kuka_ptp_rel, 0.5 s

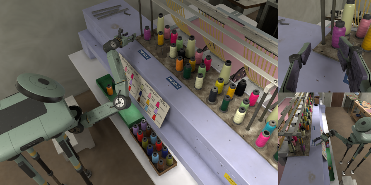R joints 30 111 -51 91 -115 69 42, 824 245 573, 85 45 -27, 47 -88 -1, 55. Torso joints 610. Base. Camera 188 -1024 1561, 31 59 -75, 85 -53 -7

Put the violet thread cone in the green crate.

PTP_REL {A1 -8.33, A2 0.27, A3 -2.68, A4 -14.09, A5 -7.66, A6 0.82, A7 -3.47}
